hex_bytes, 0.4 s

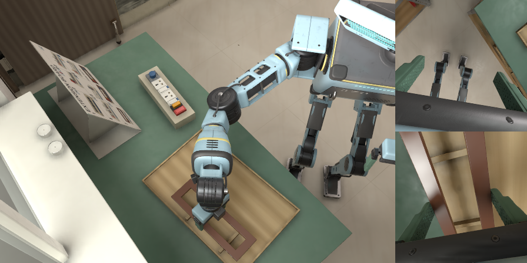R -6 1131 383, 0 100 0, 72 0 70, 89. L 488 944 441, 0 100 0, -97 0 23, 110. Base. Camera 1204, -4 85 52, 100 4 0

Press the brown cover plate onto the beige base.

B7399C61E80E80B84D47B800800800800800800000800800800
